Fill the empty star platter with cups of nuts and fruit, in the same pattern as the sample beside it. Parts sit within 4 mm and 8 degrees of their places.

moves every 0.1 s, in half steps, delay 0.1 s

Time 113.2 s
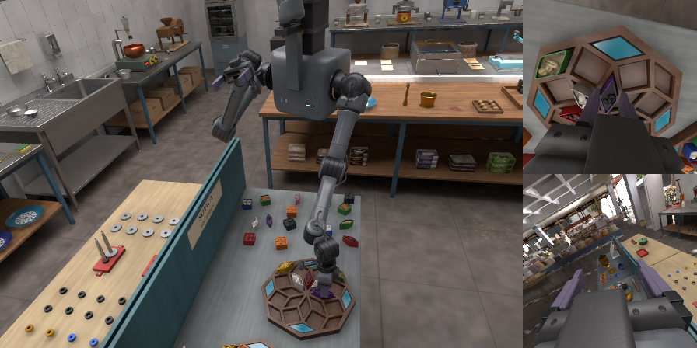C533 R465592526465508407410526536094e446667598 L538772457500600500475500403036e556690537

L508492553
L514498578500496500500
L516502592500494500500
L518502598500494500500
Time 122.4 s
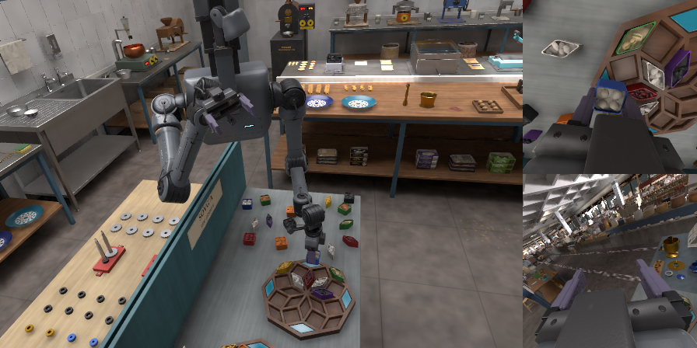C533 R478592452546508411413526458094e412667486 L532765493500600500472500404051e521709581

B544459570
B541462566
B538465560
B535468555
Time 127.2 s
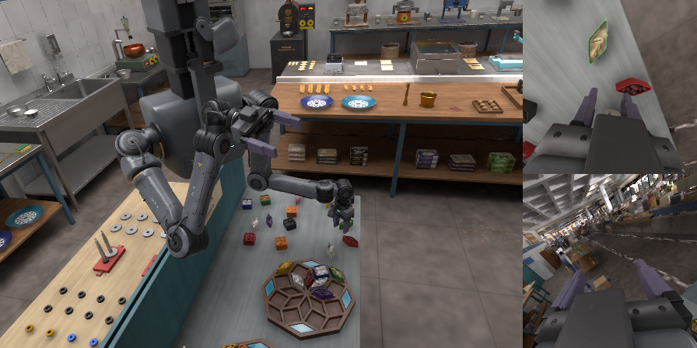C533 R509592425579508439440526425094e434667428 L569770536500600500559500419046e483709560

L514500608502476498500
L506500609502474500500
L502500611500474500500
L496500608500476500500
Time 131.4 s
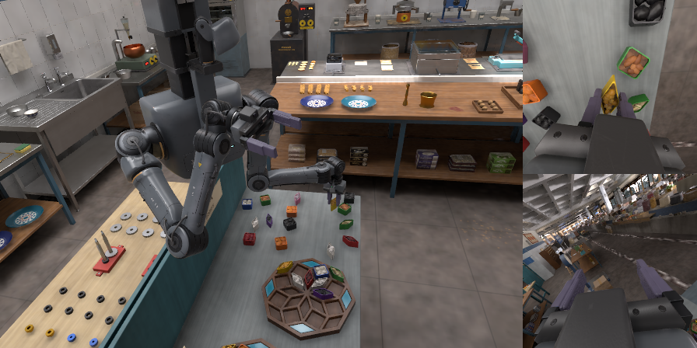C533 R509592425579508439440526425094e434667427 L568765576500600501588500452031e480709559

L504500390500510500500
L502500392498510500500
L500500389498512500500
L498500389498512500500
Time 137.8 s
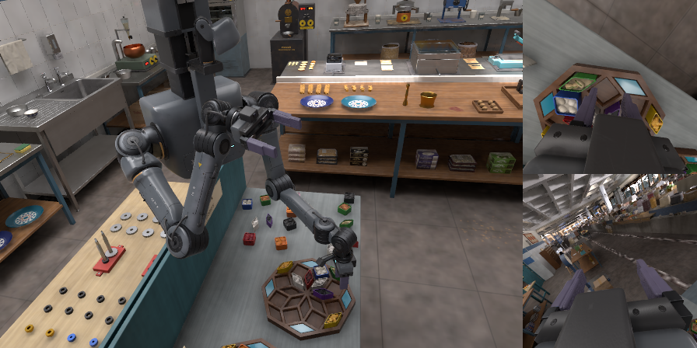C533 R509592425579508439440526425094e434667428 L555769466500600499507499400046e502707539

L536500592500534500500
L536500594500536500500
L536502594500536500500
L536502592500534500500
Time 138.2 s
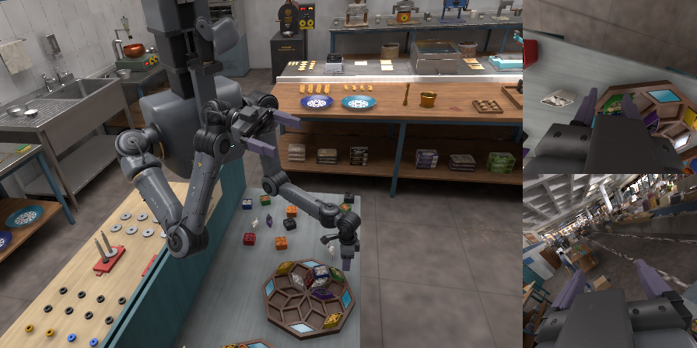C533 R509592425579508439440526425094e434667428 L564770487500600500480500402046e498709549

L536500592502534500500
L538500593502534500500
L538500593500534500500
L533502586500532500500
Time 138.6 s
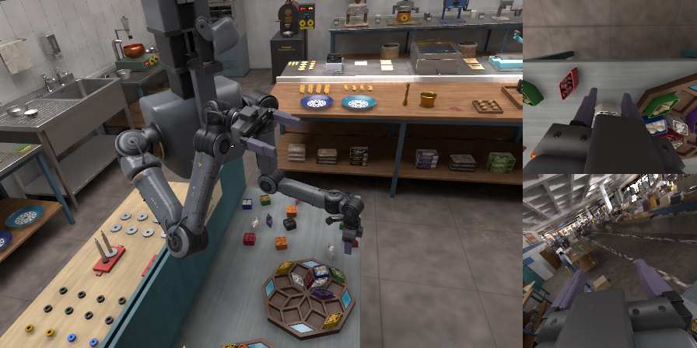C533 R509592425579508439440526425094e434667428 L572770508500600500455500411046e495709554

L530506574500528498500
L522510553500520498500
L513512532500510500500
L505510513502504500500
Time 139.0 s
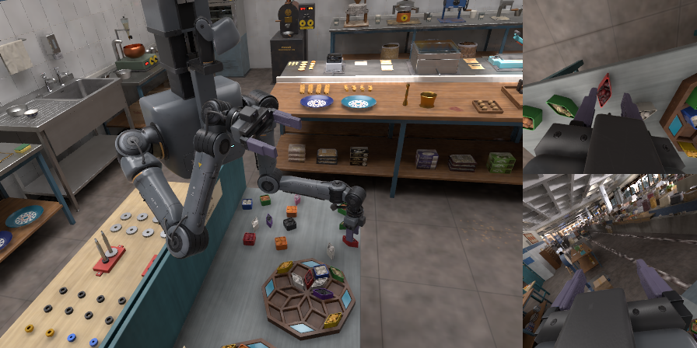C533 R509592425579508439440526425094e434667428 L578771523500600500438500421046e494709555

L502508502
L500504500500500500500
hold
hold
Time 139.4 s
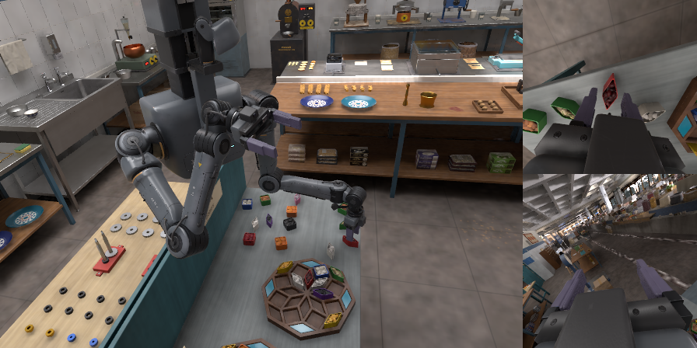C533 R509592425579508439440526425094e434667428 L579773526500600500436500424046e495709556

hold
hold
L500500498
hold
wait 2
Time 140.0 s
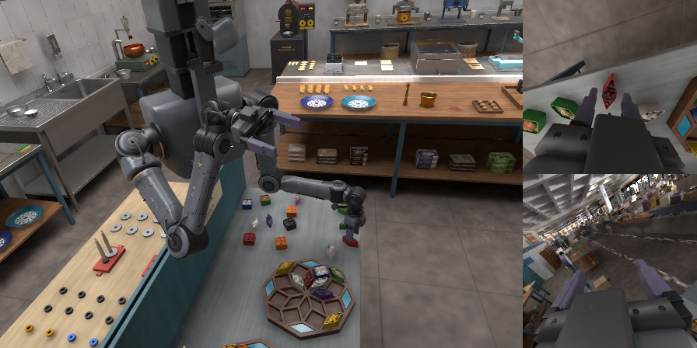C533 R509592425579508439440526425094e434667428 L579773526500600500436500424046e495709556

L500512500
L500526498
L498532500
L500530500
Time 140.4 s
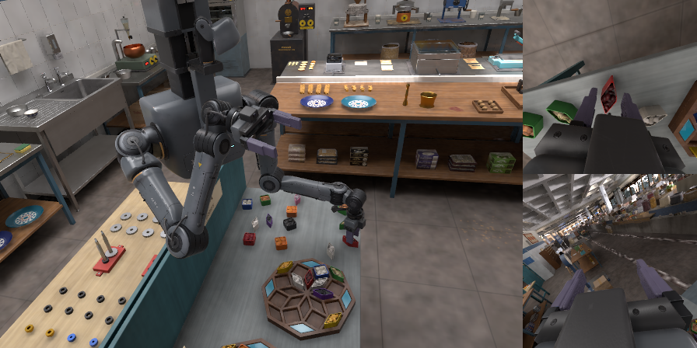C533 R509592425579508439440526425094e434667428 L579776525500600500436500424046e495709556

L500522500
L500512500e509500507
hold
hold
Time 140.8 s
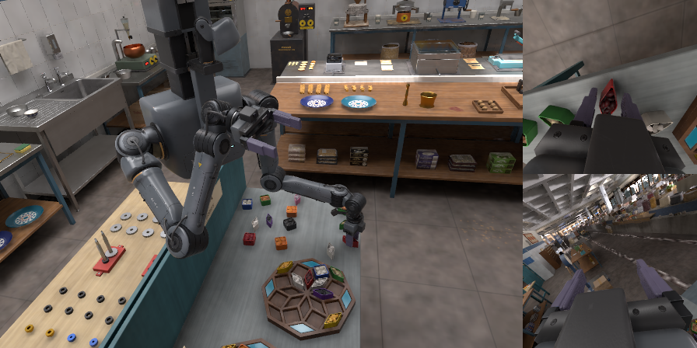C533 R509592425579508439440526425094e434667428 L579781526500600500436500423046e497709558

hold
L500500498500498500481
hold
L500500500
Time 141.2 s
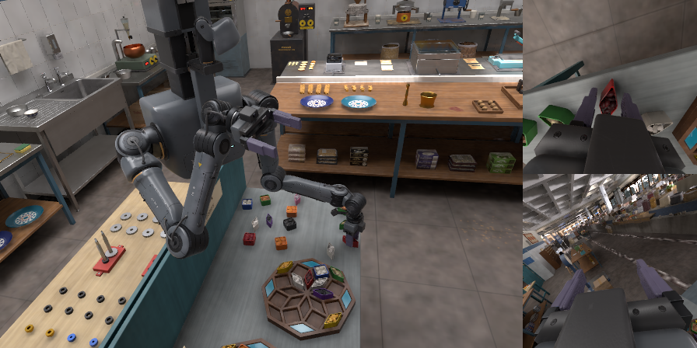C533 R509592425579508439440526425094e434667428 L579781526500600500436500423046e497709558

hold
hold
hold
L500500500500502500495
L500492500
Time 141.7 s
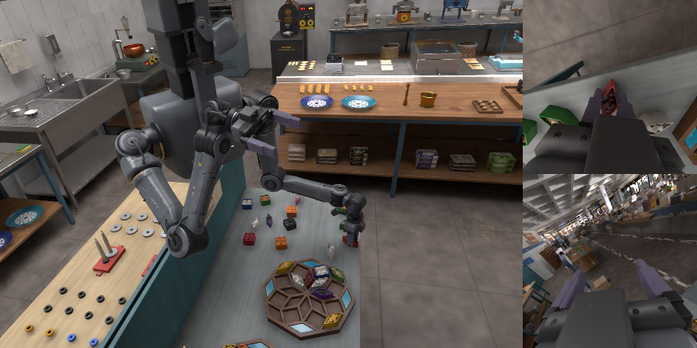C533 R509592425579508439440526425094e434667428 L579780526500600500436500423031e497709558

L498482500
L493468491500502500500
L484454478500508500500
L470448459500516500500
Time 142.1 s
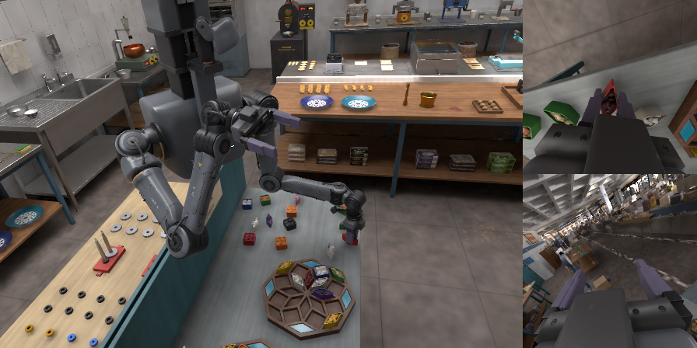C533 R509592425579508439440526425094e434667428 L578775524500600500434500425031e496709557

L454450441500524500500
L445464428500528502500
L442478423500530502500
L442490421500532500500
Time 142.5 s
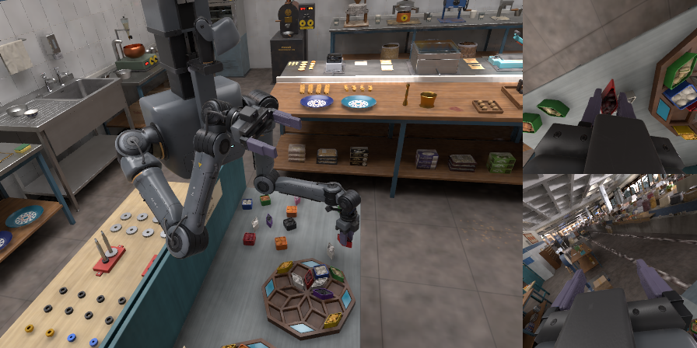C533 R509592425579508439440526425094e434667428 L568766510500600500422500438031e490709554

L440498421500532500500
L440500421500532500500
L440500421500530502500
L440500421498530502500
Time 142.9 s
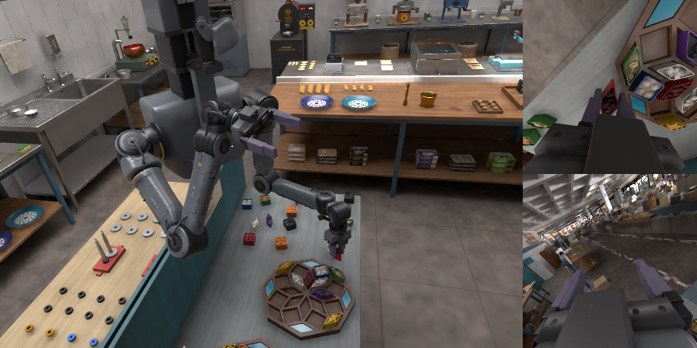C533 R509592425579508439440526425094e434667427 L554765493500600501409501459031e490709554

L440500419498532500500
L440500421500532500500
L442498421500530500500
L442498421500530502500
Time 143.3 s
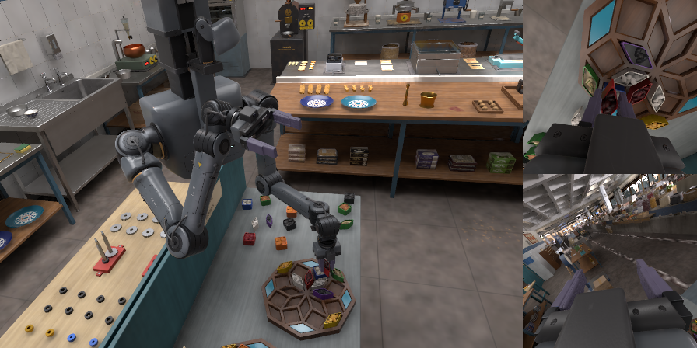C533 R509592425579508439439526425094e434667427 L541765475500600501402500482031e492709551

L440500421500532502500
L440500421498532500500
L442500423498530500500
L445500428500528502500
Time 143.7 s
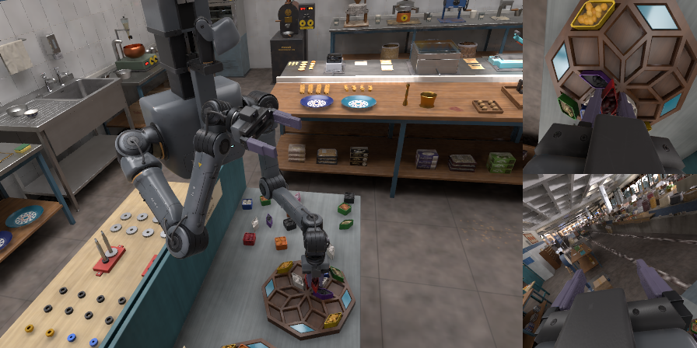C533 R509592425579508439439526425094e434667427 L527765458500600500400500507031e496708542

L451500434500526502500
L465502454500518500500
L480506476500510500500
L493506491
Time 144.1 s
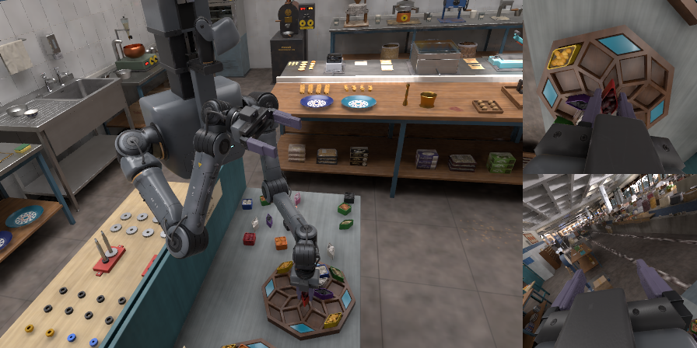C533 R509592425579508439439526425094e434667427 L518765446500600501403500523031e498705532

L498502498498502500500
hold
hold
hold
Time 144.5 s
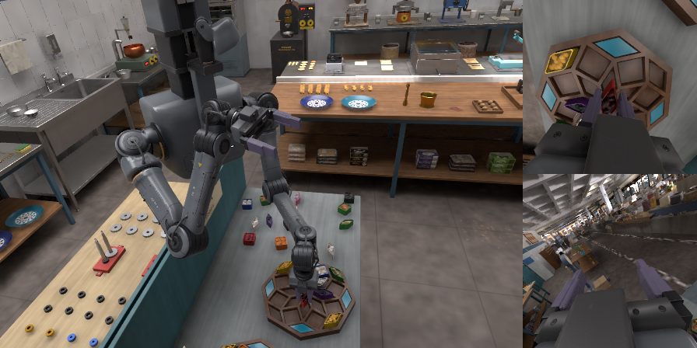C533 R509592425579508439440526425094e434667428 L517766445500600500403500525031e499705531

L500514496
L500528496500498500500
L500534496
L498538498
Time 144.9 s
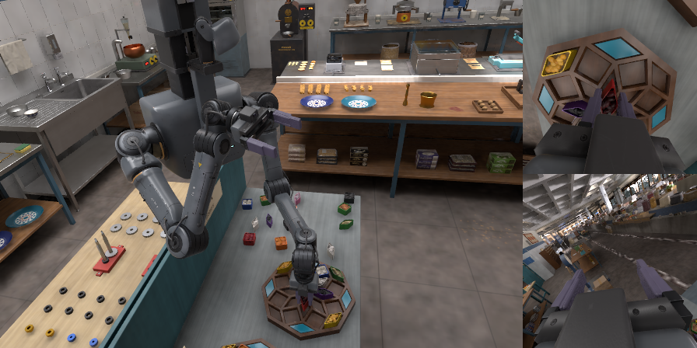C533 R509592425579508439440526425094e434667428 L518769444500600500403500524031e500705531

L500534500
L502526500
L500516500
L498510500500500500510
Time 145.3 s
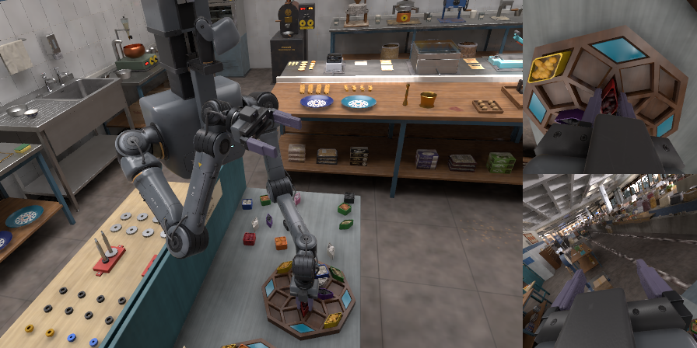C533 R509592425579508439440526425094e434667428 L518777444500600500403500524031e503704530

L498504500500500500505
L500500500
hold
hold
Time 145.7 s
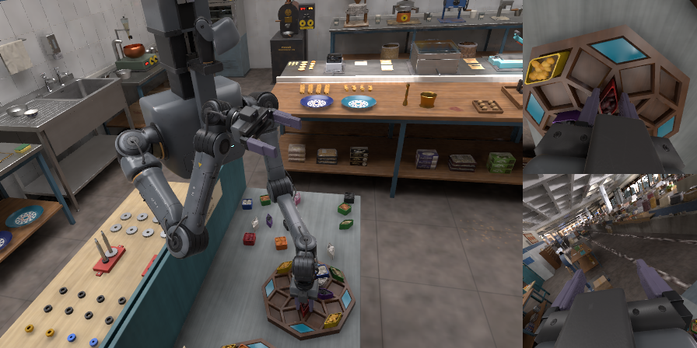C533 R509592425579508439440526425094e434667428 L518778444500600500403500524041e503704530

hold
hold
hold
hold
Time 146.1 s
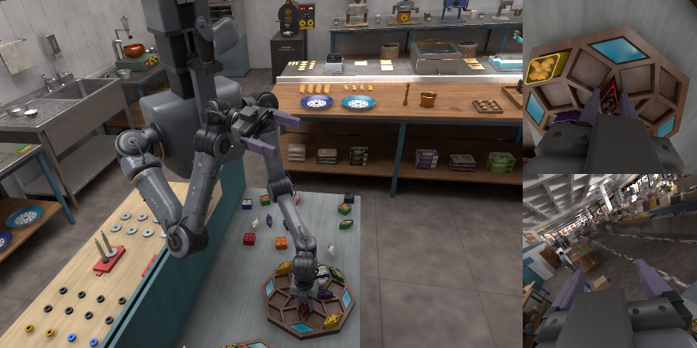C533 R509592425579508439440526425094e434667428 L518778444500600500403500524036e503704530

L500492500
L500484500
L500474500
L502466502502500500510
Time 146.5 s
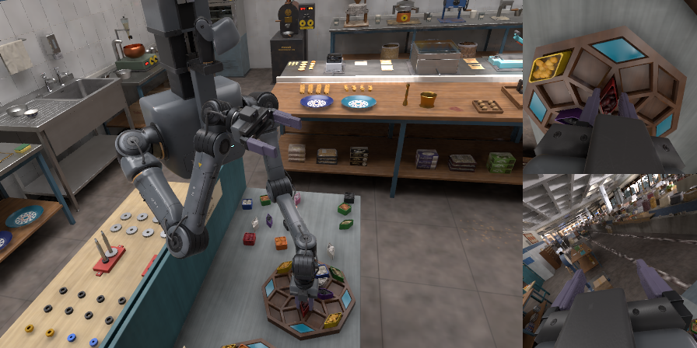C533 R509592425579508439440526425094e434667428 L518775444500600500403500524036e502704530

L505472509502498500500
L512482521500496500500
L523492547500494500500
L535498566500494500500
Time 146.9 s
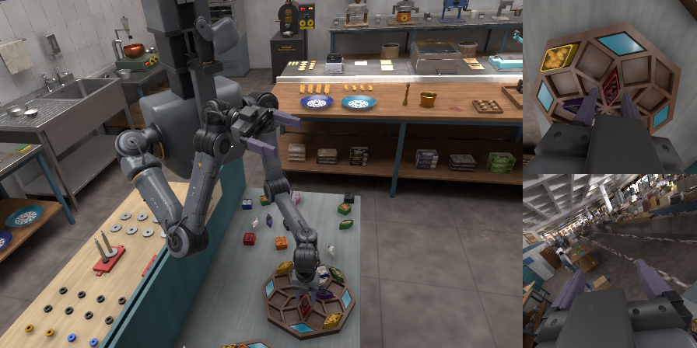C533 R509592425579508439440526425094e434667428 L519770448500600500402500522046e500705532

L542500579500492500500
L543500583500490500500
L545502585500490500500
L545502585500490500500
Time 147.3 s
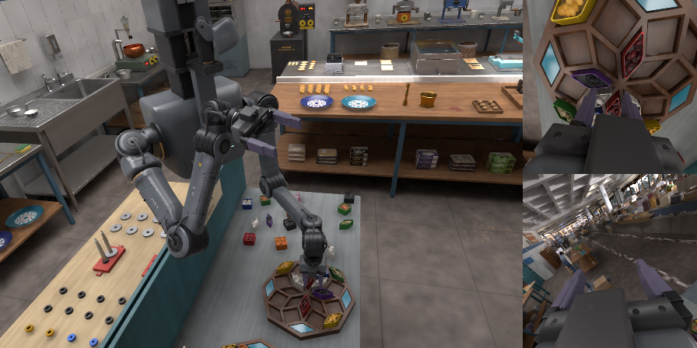C533 R509592425579508439440526425094e434667428 L529769465500600500401500515046e496708545

L545500585502490500500
L543500585502492500500
L543500585500492500500
L545500585500490498500
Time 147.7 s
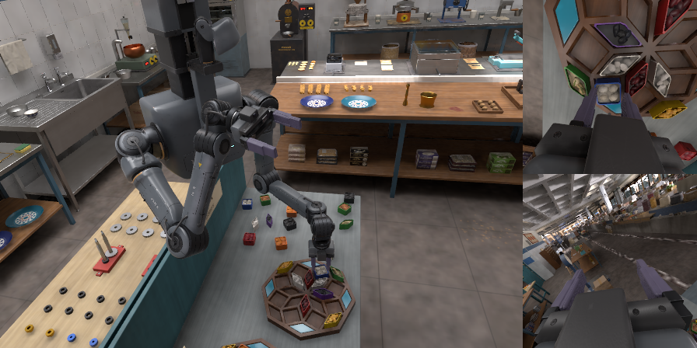C533 R509592425579508439440526425094e434667428 L539769484499600500400499508046e489709555

L545500585500490498500
L545500583500490500500
L540504579502490500500
L537506568502492500500
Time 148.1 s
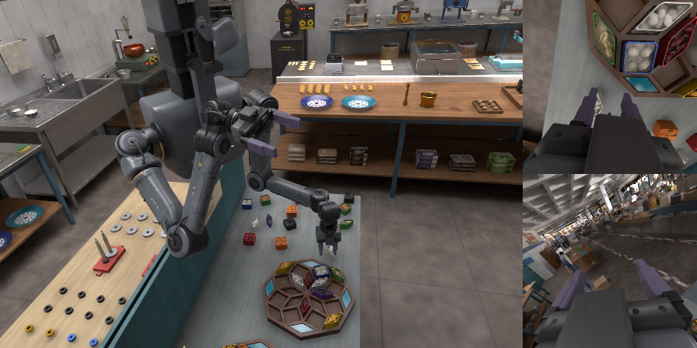C533 R509592425579508439440526425094e434667428 L549770503500600500400500500046e483709559

L527510549
L515512528500498500500
L507512513
L502508504
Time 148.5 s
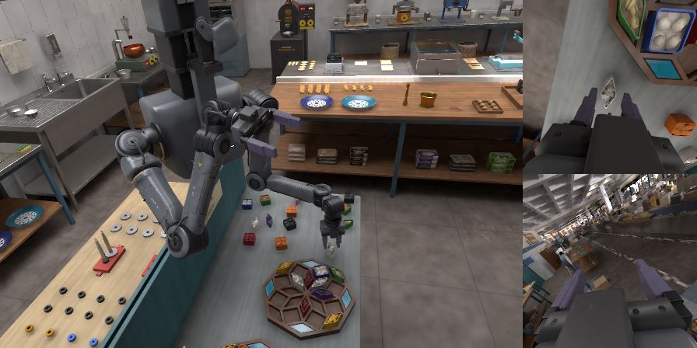C533 R509592425579508439440526425094e434667428 L554772513499600500400499497046e482709560

hold
hold
hold
L500512500
L500526500500502498500
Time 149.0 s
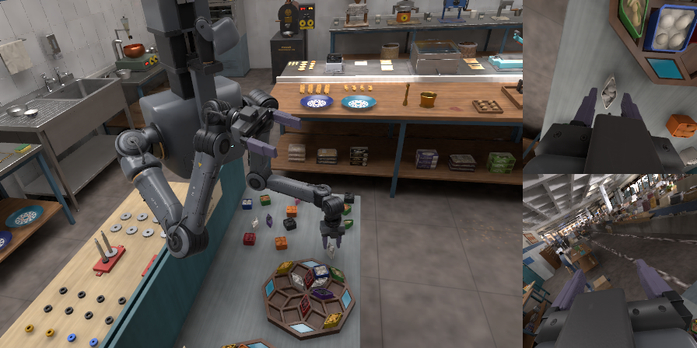C533 R509592425579508439440526425094e434667428 L554773513499600500400500497046e482709561

L500532500
L500530502
L500522500
L500512498
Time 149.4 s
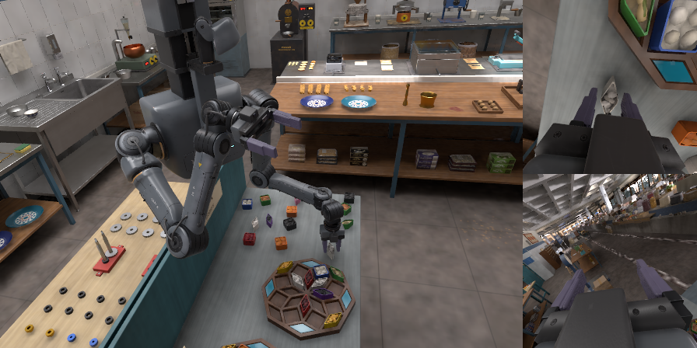C533 R509592425579508439440526425094e434667428 L554779513500600500400500498046e486709566

L500506500
hold
hold
L500500500500500500481
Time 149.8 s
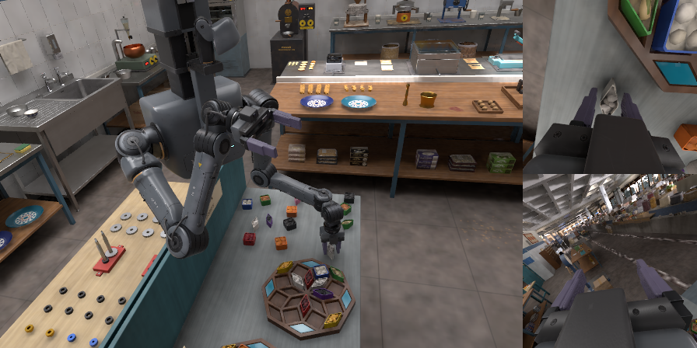C533 R509592425579508439440526425094e434667428 L554781513500600500400500498046e487709567

hold
hold
hold
hold
hold
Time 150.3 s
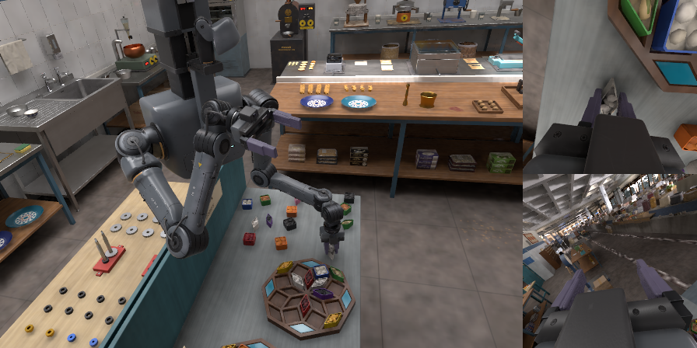C533 R509592425579508439440526425094e434667428 L554781513500600500400500498031e487709567

L500498500
L500492500500500500495
L500482498
L497466488500498500500
L491454473500494500500
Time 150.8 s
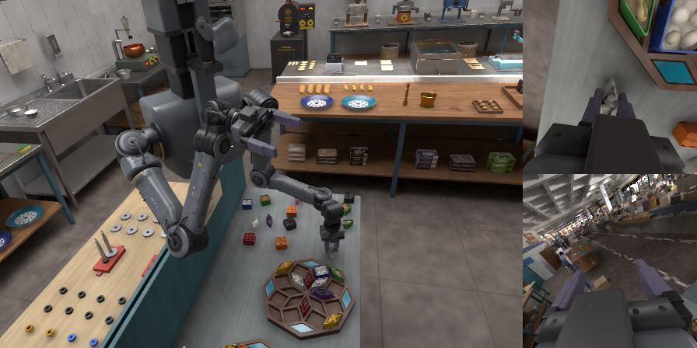C533 R509592425579508439440526425094e434667428 L554778513500600500400500498031e486709566

L481448450500488500500
L474450427500484500500
L471462412500480500500
L468476404500478502500
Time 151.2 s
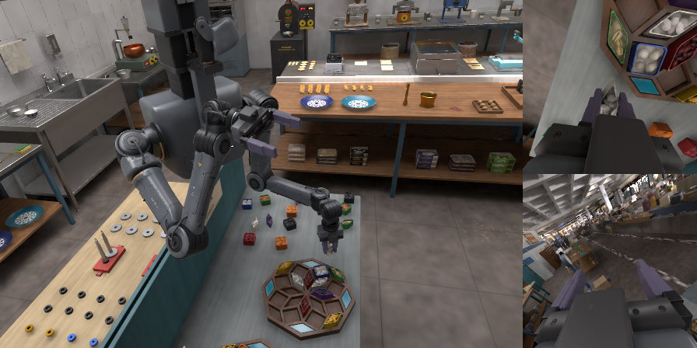C533 R509592425579508439440526425094e434667428 L549767500501600500401501488031e483709559

L468490404500478502500
L466498404500480500500
L466500404500480500500
L468500404498478500500
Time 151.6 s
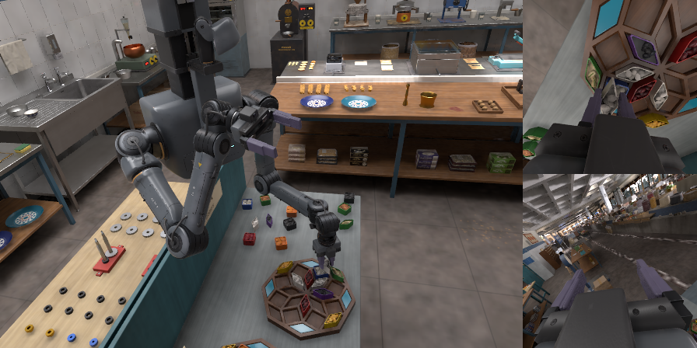C533 R509592425579508439439526425094e434667427 L542765478500600501404500471031e490709553

L468500404498478500500
L466500406500478500500
L467500410500480500500
L472500421498484500500
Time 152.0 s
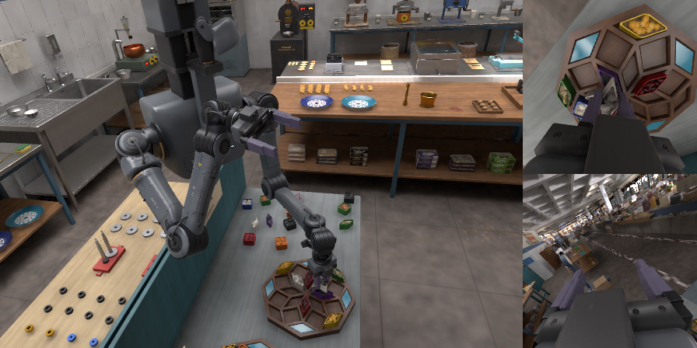C533 R509592425579508439439526425094e434667427 L534765457500600501411501455031e498708541

L482502446498488500500
L489504471500492500500
L495504487
L498502496
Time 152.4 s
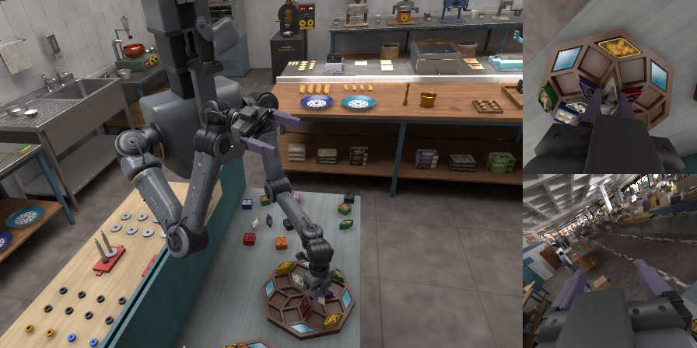C533 R509592425579508439440526425094e434667427 L531766447500600501414501448031e501705532

hold
hold
hold
L500514500
L498528502498500502500
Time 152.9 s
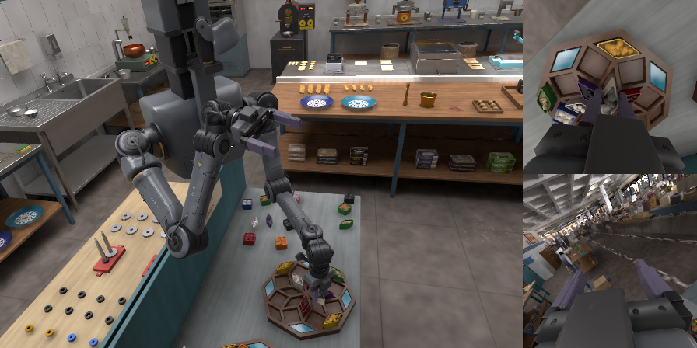C533 R509592425579508439440526425094e434667428 L531766446500600500414501448031e501705531

L498536502
L498540502
L500534500
L500526500
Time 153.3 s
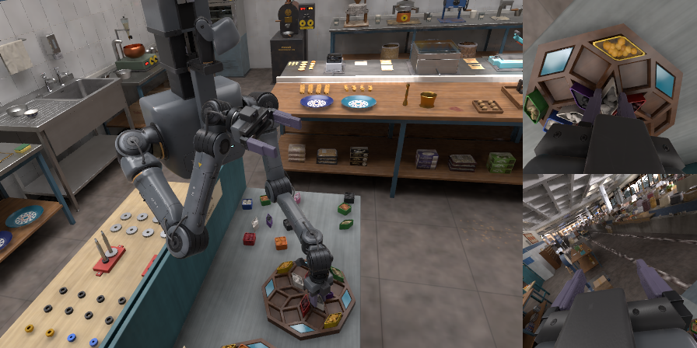C533 R509592425579508439440526425094e434667428 L530774447500600500414500448031e502705531

L500516500
L500510500500500500510
L500504500500500500505
hold
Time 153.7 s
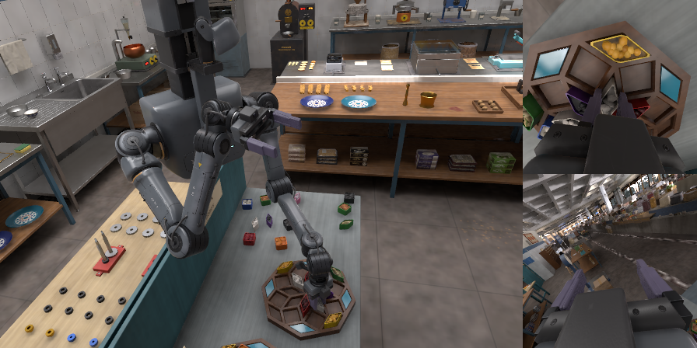C533 R509592425579508439440526425094e434667428 L530778447500600500414500448031e502705531

hold
L500498500
L500492500
L500484500
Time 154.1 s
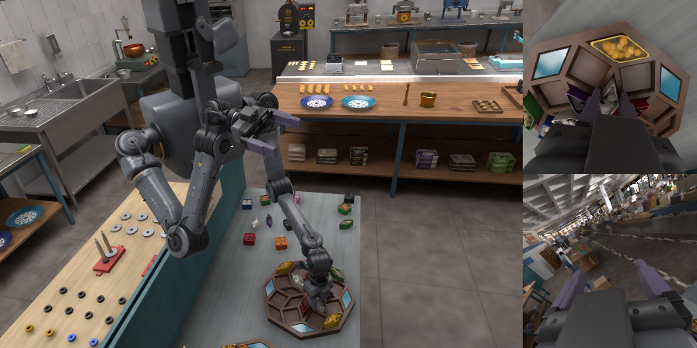C533 R509592425579508439440526425094e434667428 L530777447500600500414500448036e502705531

L500472500
L502466502500500500530
L507472511
L514482524502498500500
